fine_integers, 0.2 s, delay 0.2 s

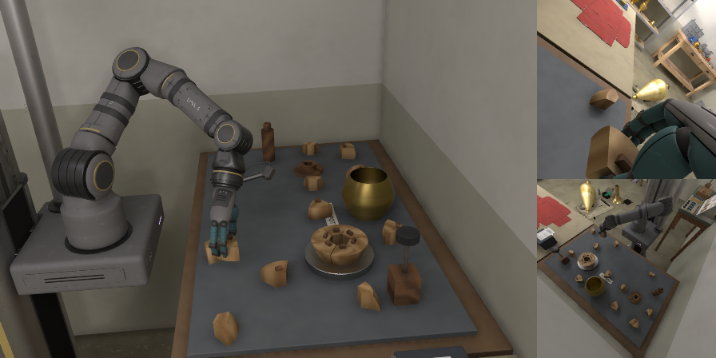R 358 -143 107, -1 -3 -100, -36 -93 3, 38, tips 13 12 104, 18 63 105, 4 63 105. Base. Camera 427 -1000 694, 2 89 -46, 100 -5 -5
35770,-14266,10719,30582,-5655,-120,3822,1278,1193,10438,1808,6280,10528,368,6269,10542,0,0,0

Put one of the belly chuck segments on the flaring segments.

39541,-13175,12289,31090,-303,-46,2333,1368,2389,10262,1778,5530,10411,370,5842,10449,2,10,1
